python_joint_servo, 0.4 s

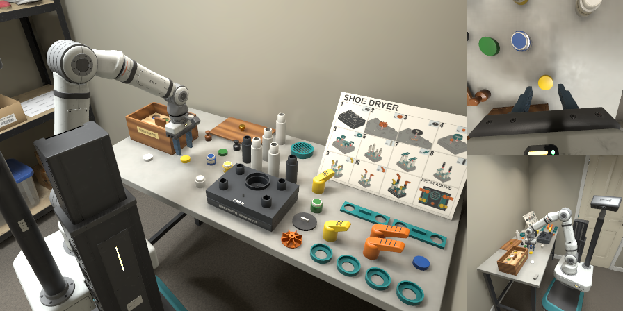R joints 83 11 118 0 51 -95, 114 -425 56, 0 -1 -100, -22 98 -1, 52. Torso joints 305. Base. Camera -858 155 752, 64 -54 -55, -67 -74 -4
arm.servo_j([1.442, 0.190, 2.053, -0.004, 0.888, -1.662])
arm.gripper.move(0.052)
torso.move(0.305)
base.move(0.000, 0.000, 0.000)

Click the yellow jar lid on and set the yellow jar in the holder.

arm.servo_j([1.440, 0.243, 2.102, -0.004, 0.786, -1.660])
